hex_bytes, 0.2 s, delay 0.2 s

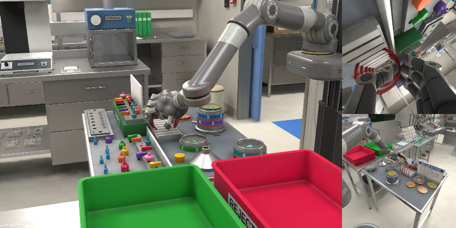R -66 440 1405, -52 47 71, -79 -58 -20, 1, tips 0 -12 175, 30 7 176, 0 12 178, -30 5 176. Base. Camera 539, 0 30 95, 100 1 0

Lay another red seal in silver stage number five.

70186075086C91E85CFFF800800800800800800800800800800800800800800800
